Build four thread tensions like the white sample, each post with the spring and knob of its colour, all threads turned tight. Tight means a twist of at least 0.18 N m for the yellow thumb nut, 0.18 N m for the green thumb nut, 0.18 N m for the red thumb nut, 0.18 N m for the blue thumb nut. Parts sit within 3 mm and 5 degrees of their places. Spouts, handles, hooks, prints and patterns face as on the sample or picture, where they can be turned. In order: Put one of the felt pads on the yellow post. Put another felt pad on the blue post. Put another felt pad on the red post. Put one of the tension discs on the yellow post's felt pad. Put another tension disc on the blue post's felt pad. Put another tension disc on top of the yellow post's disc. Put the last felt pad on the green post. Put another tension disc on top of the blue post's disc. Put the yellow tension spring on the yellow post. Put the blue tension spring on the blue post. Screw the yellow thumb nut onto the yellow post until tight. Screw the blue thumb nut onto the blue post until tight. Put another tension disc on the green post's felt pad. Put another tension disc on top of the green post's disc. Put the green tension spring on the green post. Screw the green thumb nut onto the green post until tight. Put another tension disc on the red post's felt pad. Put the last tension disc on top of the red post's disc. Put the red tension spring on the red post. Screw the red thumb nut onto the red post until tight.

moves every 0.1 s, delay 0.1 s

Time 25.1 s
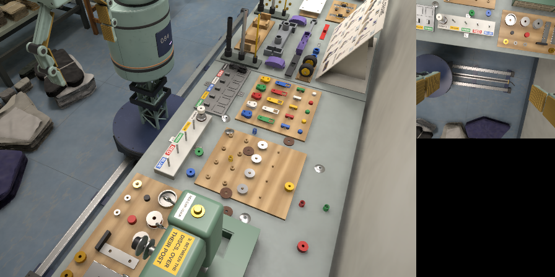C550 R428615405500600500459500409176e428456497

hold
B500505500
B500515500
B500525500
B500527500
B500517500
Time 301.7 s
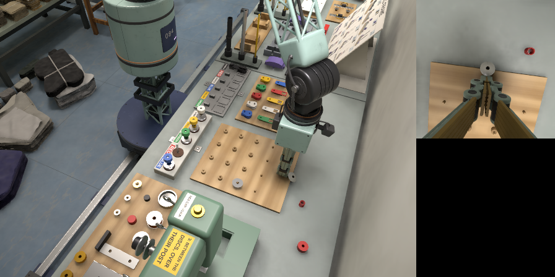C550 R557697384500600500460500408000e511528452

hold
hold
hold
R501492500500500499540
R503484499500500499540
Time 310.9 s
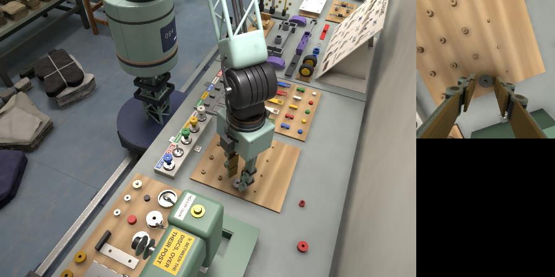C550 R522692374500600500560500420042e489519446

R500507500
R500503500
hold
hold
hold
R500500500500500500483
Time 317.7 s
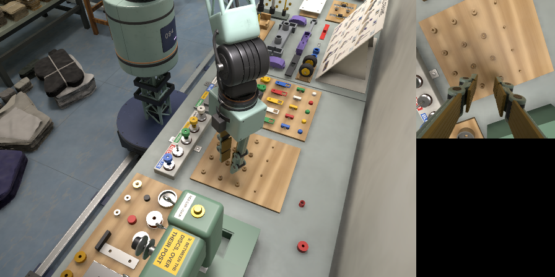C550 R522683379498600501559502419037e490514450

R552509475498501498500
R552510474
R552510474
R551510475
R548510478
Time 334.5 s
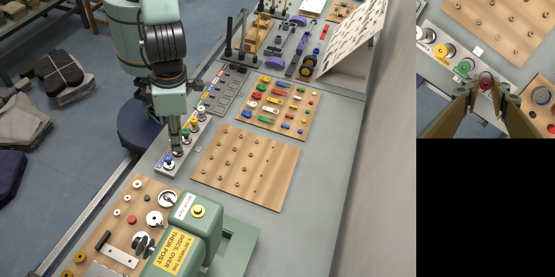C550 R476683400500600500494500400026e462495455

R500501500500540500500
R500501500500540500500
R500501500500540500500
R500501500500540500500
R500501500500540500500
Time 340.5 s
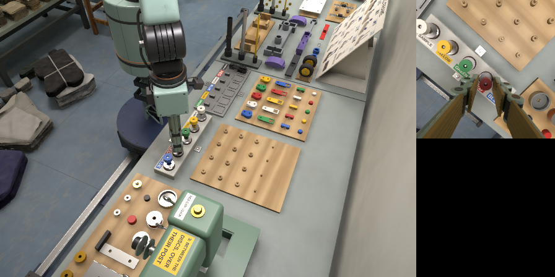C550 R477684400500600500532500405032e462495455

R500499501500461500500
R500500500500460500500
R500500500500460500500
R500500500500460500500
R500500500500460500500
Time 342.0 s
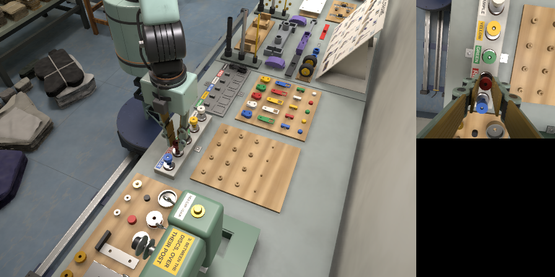C550 R477683400500600500584500446025e462495455

R500500500500540500500
R500500500500540500500
R500500500500540500500
R500500500500540500500
R500500500500540500500
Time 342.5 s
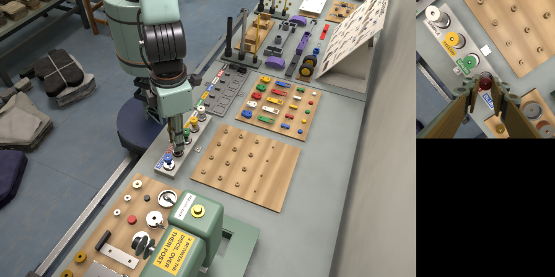C550 R477683400500600500531500405025e462495455

R500500500500540500500
R500500500500540500500
R500500500500539500500
R500500500500539500500
R500500500500540500500
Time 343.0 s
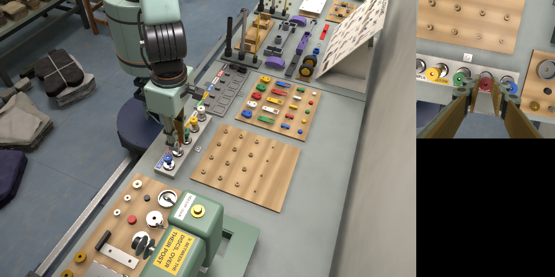C550 R477683400500600500457500410025e462495455

R500500500500540500500
R500500500500540500500
R500500500500540499500
R500500500500540499500
R500500500500540500500
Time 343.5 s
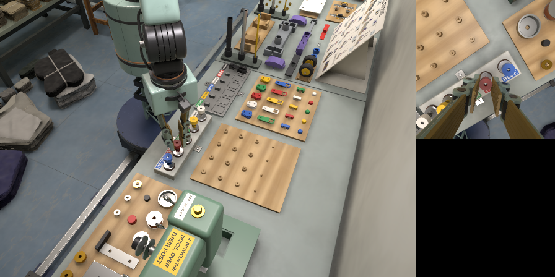C550 R476683400500600500406500465025e462495455

R500500500500540500500
R500500500500539500500
R500500500500539500500
R500500500500540500500
R500500500500540500500
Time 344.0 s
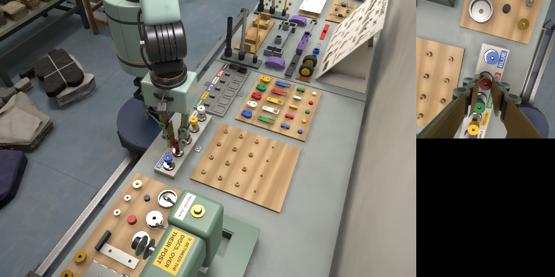C550 R476684400500600500408500538024e462495455

R500501500500540500500
R500501500500540499500
R500501500500540500500
R500501500500540500500
R500501500500540499500
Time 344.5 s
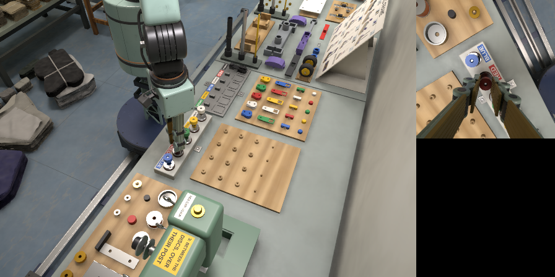C550 R476684400500600500460500592024e462495455

R500501500500539499500
R500501500500539500500
R500501500500540501500
R500501500500540500500
R500501500500540499500
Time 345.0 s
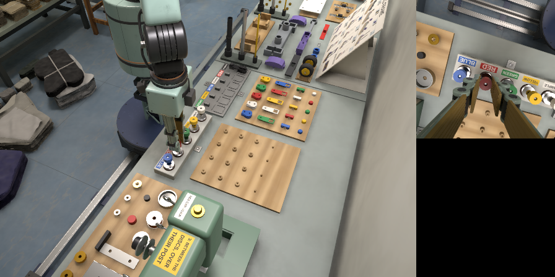C550 R476684400499600500534500594024e462495455

R500501500500540500500
R500501500500540500500
R500501500500533500500
R500501500500518500500
hold
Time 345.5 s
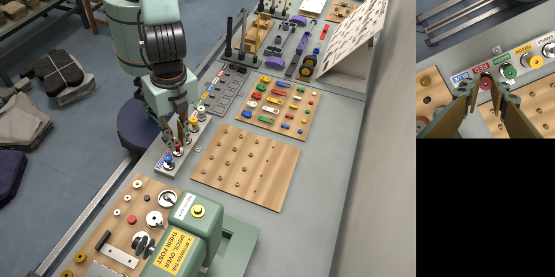C550 R476684400500600500586500551024e462495455

hold
R500501500500483500510
R500501500500466500508
R500501500500459500500
R500500500500458500500
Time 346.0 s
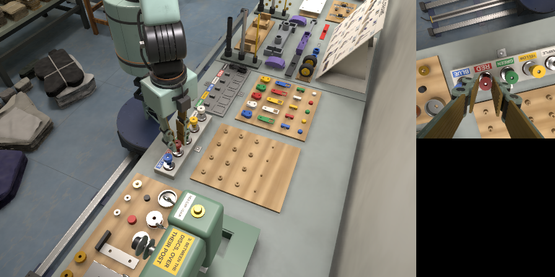C550 R476684400500600500566500575032e462495455

R500499500500459500500
R500500500500460500500
R500500500500460500500
R500500500500460500500
R500500500500461500500
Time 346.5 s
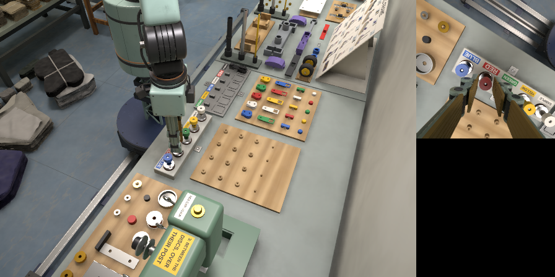C550 R476684400500600500495500600032e462495455

R500500500500460500500
R500500500500460500500
R500500500500461500500
R500500500500460500500
R500500500500460500500
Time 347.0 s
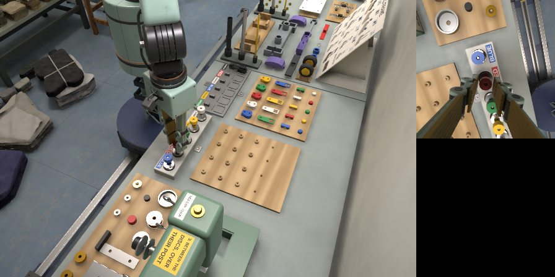C550 R477684400500600500428500569032e462495455

R500500500500461500500
R500500500500461500500
R500500500500460500500
R500500500500460500500
R500500500500460500500
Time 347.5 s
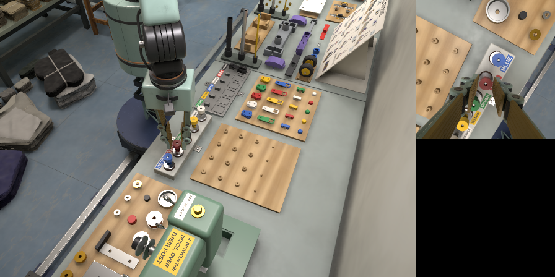C550 R477684400500600500400500493032e462495455

R500500500500460500500
R500500500500460500500
R500500500500461500500
R500500500500460500500
R500500500500460500500
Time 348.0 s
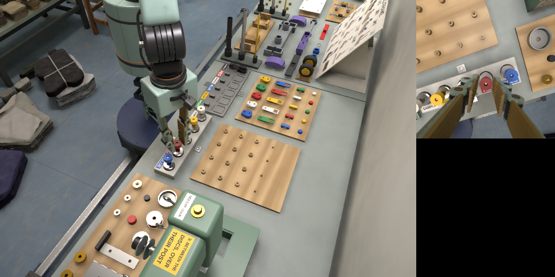C550 R477684400500600500433500426032e462495455

R500500500500461500500
R500500500499460500500
R500500500499460500500
R500500500500460500500
R500500500500460500500
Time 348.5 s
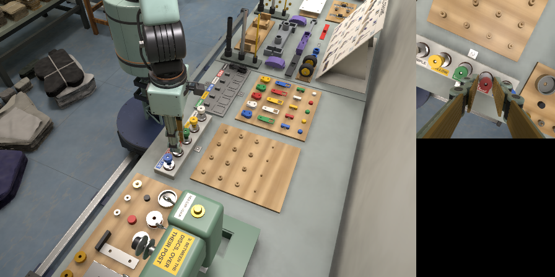C550 R477684400500600500495500400032e462495455

R500500500500461500500
R499500500500461500500
R500500500500460500500
R500500500500460500500
R500500500500460500500
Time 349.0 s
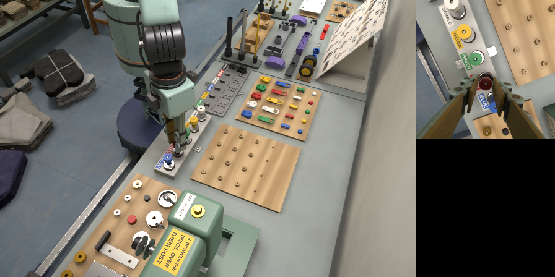C550 R477684400500600500565500424032e462495455

R500500500500460500500
R500500500500460500500
R500500500499461500500
R500500500499467500500
R500500500500482500500
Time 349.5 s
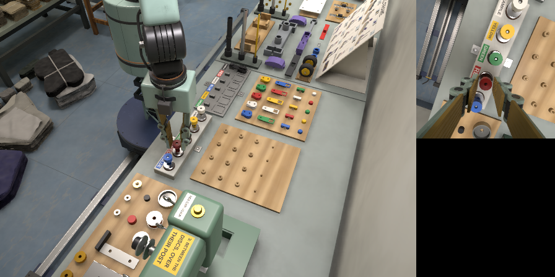C550 R476684400500600500599500488032e462495455

hold
hold
hold
R500500500500517500488
R500500500500534500500
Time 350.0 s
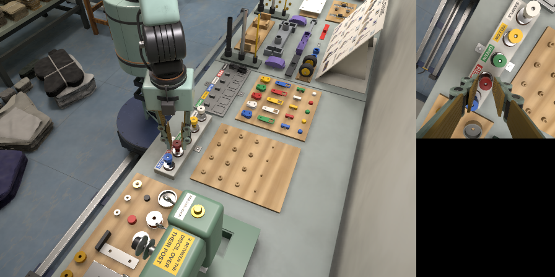C550 R476684400500600500600500495032e462495455

R500500500500540500500
R500500500500540500500
R500500500500540500500
R500500500500540500500
R500500500500540500500
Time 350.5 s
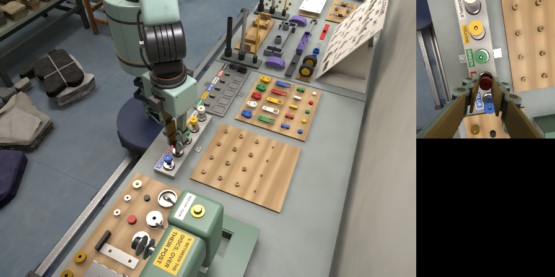C550 R476684400500600500569500428026e462495455

R500500500500540500500
R500500500500539500500
R500500500500539500500
R500500500500540500500
R500500500500540500500
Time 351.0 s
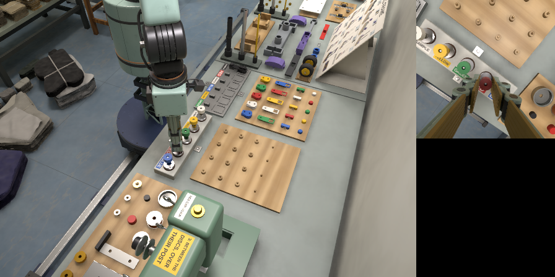C550 R476684400500600500493500400026e462495455

R500500500500540500500
R500500500500540500500
R500500500500540500500
R500500500500540500500
R500500500500539500500
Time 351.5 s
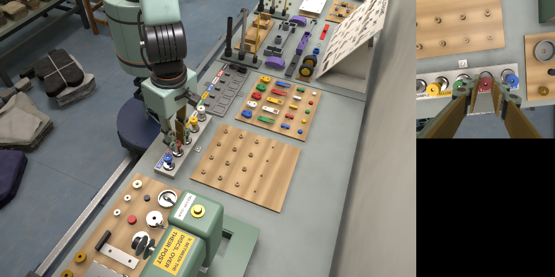C550 R476684400500600500432500427026e462496455

R500500500500540500500
R500500500500540500500
R500500500500540500500
R500500500500540500500
R500500500500540500500
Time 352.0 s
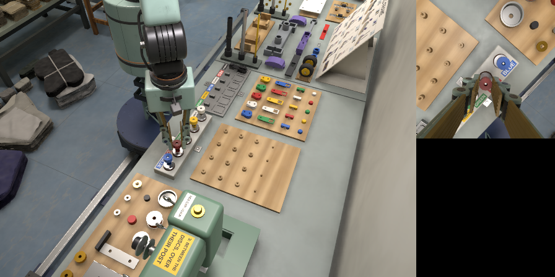C550 R476684400500600500400500502026e462496455

R500500500500540500500
R500500500500540500500
R500500500500539500500
R500500500500539500500
R500500500500540500500
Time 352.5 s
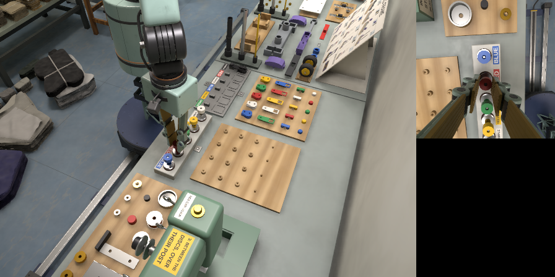C550 R476684400500600500423500564026e462496455

R500500500500540500500
R500500500500540500500
R500500500500540500500
R500500500500540500500
R500500500500540500500
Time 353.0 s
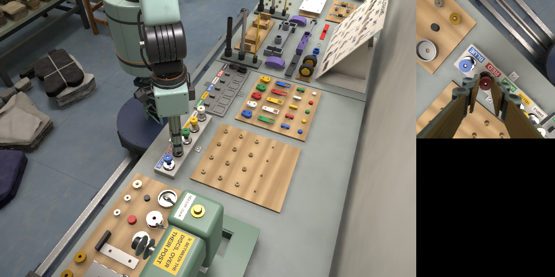C550 R476684400500600500496500600026e462496455

R500500500500540500500
R500500500500540500500
R500500500500540500500
R500500500500540500500
R500500500500539499500
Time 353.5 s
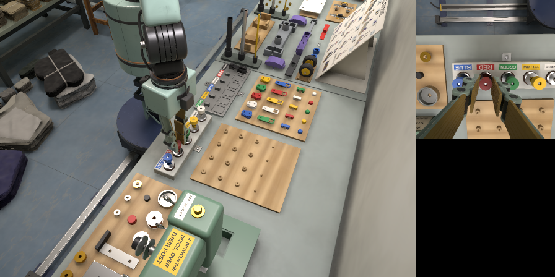C550 R476684400500600500560500580026e462496455

R500500500500533499500
R500500500500518500500
hold
hold
R500500500500483500510
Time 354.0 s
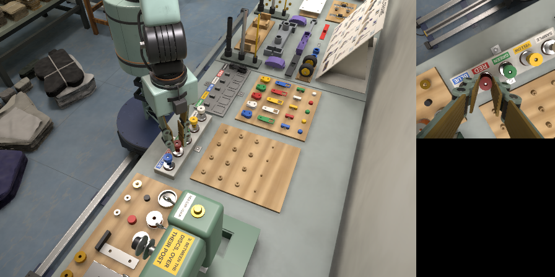C550 R476684400500600500586500551026e462496455

R500500500500467500507
R500500500500460500500
R500500500500460500500
R500500500500460500500
R500500500500460500500
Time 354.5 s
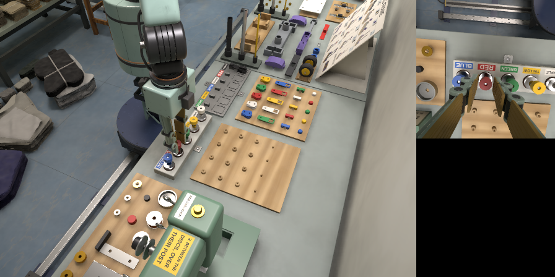C550 R477684400500600500540500592033e462496455

R500500500500460500500
R500500500500460500500
R500500500500461500500
R500500500500461500500
R500500500500460500500
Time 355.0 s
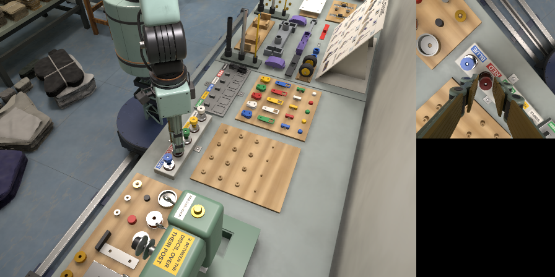C550 R477684400500600500465500594033e462496455

R500500500500460500500
R500500500500460500500
R500500500500461500500
R500500500500460500500
R500500500500460500500
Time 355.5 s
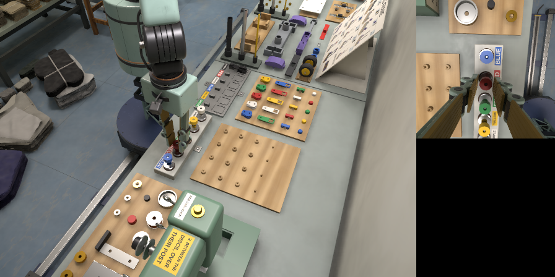C550 R477684400500600500407500537033e462496455

R499500500500460500500
R499500500500460500500
R500500500500460500500
R500500500500461500500
R500500500500461501500
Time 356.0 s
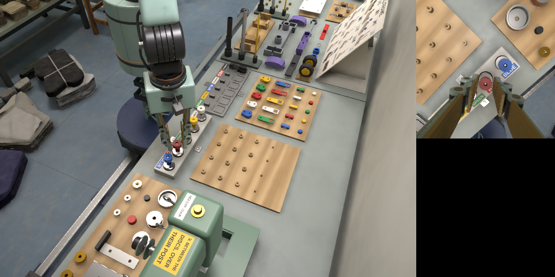C550 R476684400501600500405501470033e462496455

R500500500500460500500
R501501500500460500500
R500500500500461500500
R500500500500460500500
R500500500500460500500
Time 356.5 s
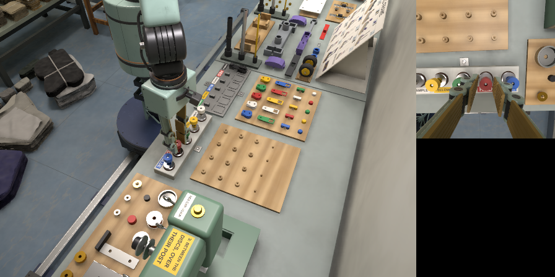C550 R477684400500600500451500413033e462496455

R500500500500460500500
R500500500499460500500
R500500500499461500500
R500500500500461500500
R500500500500460500500
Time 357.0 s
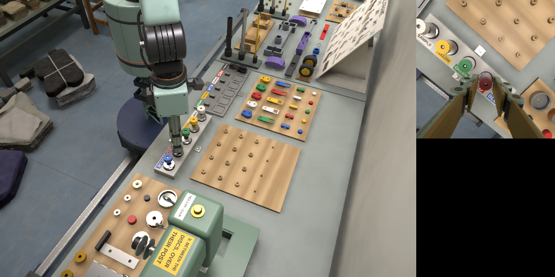C550 R477684400500600500525500403033e462496455

R500500500500460500500
R500500500500460500500
R500500500500460500500
R500500500500461500500
R500500500500461500500
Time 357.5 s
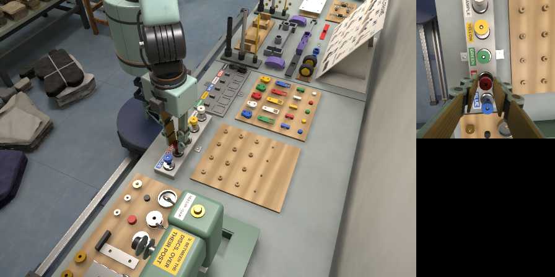C550 R476684400500600500585500447033e462496455

R500500500500460500500
R500500500500466500500
R500500500500482500500
hold
hold
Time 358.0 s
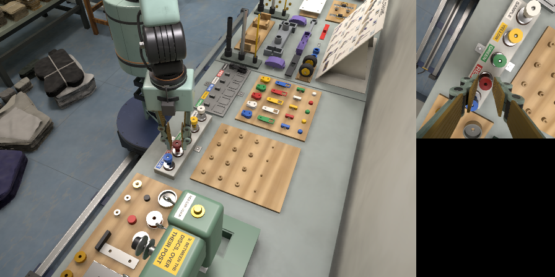C550 R476684400500600500600500498033e462496455

R500500500500517500487
R500500500500534500500
R500500500500540500500
R500500500500540500500
R500500500500540500500
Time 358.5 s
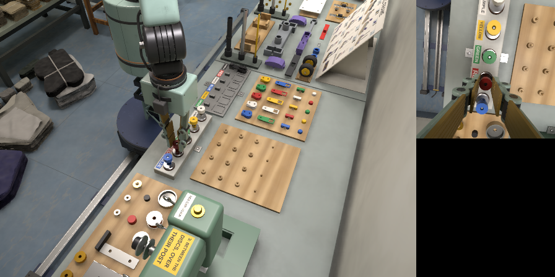C550 R476684400500600500588500452026e462496455

R500500500500540500500
R500500500500540500500
R500500500500540500500
R500500500500540500500
R500500500500540500500
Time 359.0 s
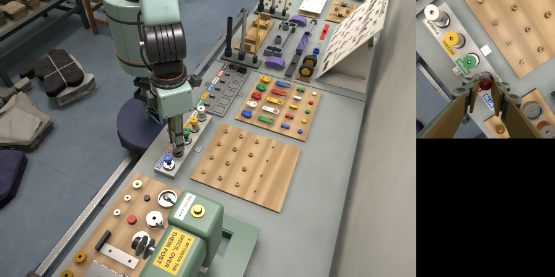C550 R476684400500600500531500405026e462496455

R500500500500540500500
R500500500500540500500
R500500500500540500500
R500500500500540500500
R500500500500539500500
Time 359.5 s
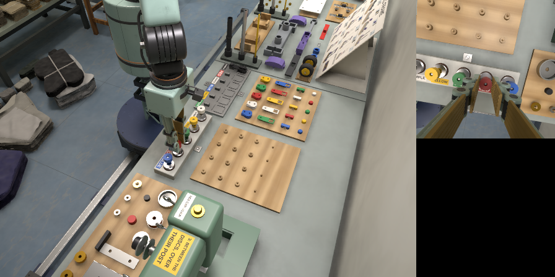C550 R476684400500600500450500414026e462496455

R500500500500539500500
R500500500500540500500
R500500500500540500500
R500500500500540500500
R500500500500540500500
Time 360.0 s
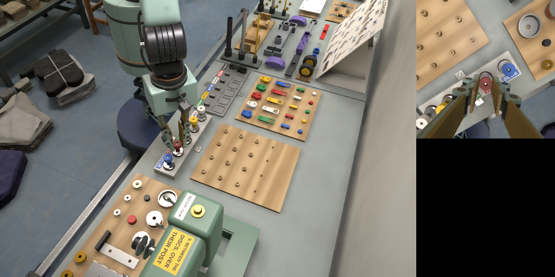C550 R476684400500600500407500464026e462496455

R500500500500540500500
R500500500500540500500
R500500500500540500500
R500500500500539500500
R500500500500540500500
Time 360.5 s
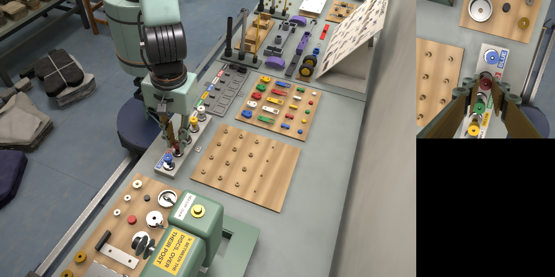C550 R476684400500600500408500539026e462496455

R500500500500540500500
R500500500500540500500
R500500500500540500500
R500500500500540500500
R500500500500540500500
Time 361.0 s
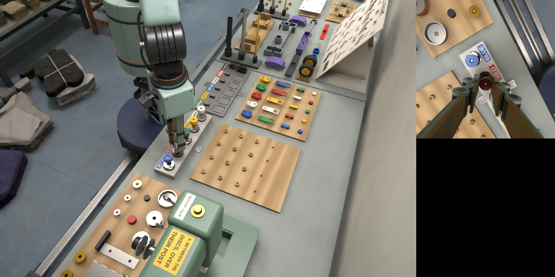C550 R476684400500600500460500592026e462496455

R500500500500539500500
R500500500500539500500
R500500500500540500500
R500500500500540500500
R500500500500540500500
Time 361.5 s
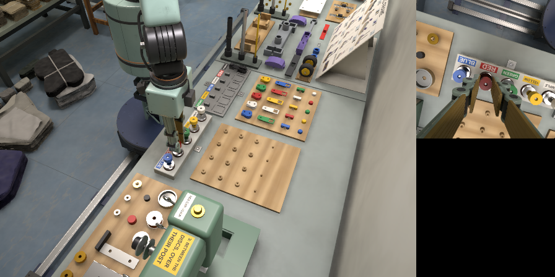C550 R476684400500600500534500594026e462496455

R500500500500540500500
R500500500500540500500
R500500500500533500500
R500500500500518500500
hold
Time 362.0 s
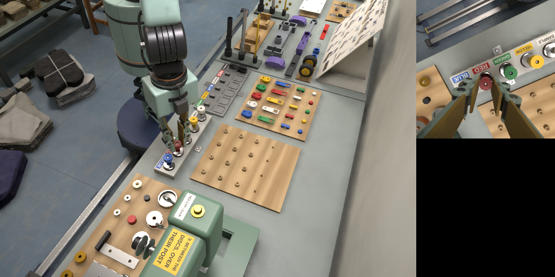C550 R477684400500600500585500552026e462496455

hold
R500500500500483500510
R500500500500465500507
R500500500500459500500
R500500500500459500500
